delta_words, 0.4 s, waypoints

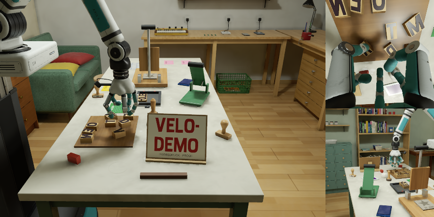R -160 466 1019, 1 100 1, 86 -1 51, 50, tips 0 -53 147, 25 -8 109, 13 18 146, -13 18 147, -25 -8 108. Base. Camera 558, 0 40 91, 100 0 0

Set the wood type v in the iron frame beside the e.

R left 7 down 27 near 38 tipnear 1 ccw 2 open 1t500500500i500501500m500500500r500500500l500500500 B500500500
